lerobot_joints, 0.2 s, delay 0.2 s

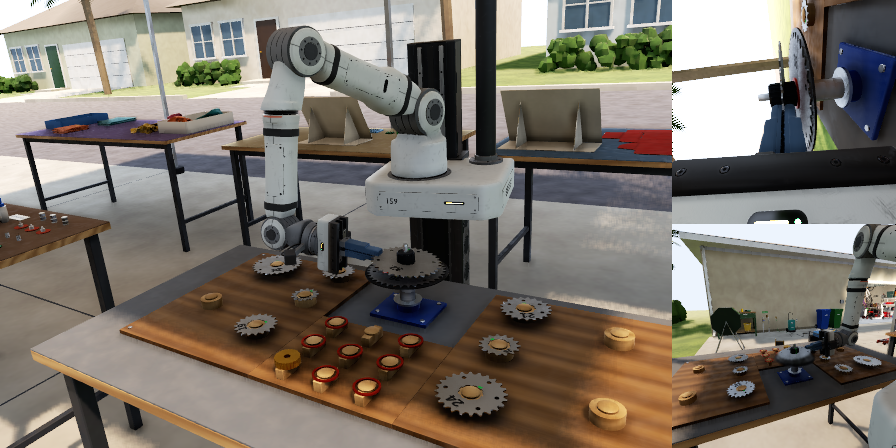R joints 26 59 113 71 86 -82, 494 25 105, 12 99 -11, -2 -11 -99, 1. Torso joints 578. Base. Camera 1446 383 514, -86 -40 -32, -39 92 -9
{"j1.pos": 25.6, "j2.pos": 59.1, "j3.pos": 113.0, "j4.pos": 70.7, "j5.pos": 86.2, "j6.pos": -82.3, "grip.pos": 1, "t1.pos": 577.5, "forward.pos": 0.0, "left.pos": 0.0, "turn_left.pos": 0.0}

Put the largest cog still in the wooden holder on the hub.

{"j1.pos": 25.4, "j2.pos": 58.5, "j3.pos": 113.1, "j4.pos": 70.4, "j5.pos": 84.3, "j6.pos": -82.0, "grip.pos": 0, "t1.pos": 577.6, "forward.pos": -0.2, "left.pos": 0.0, "turn_left.pos": 0.0}
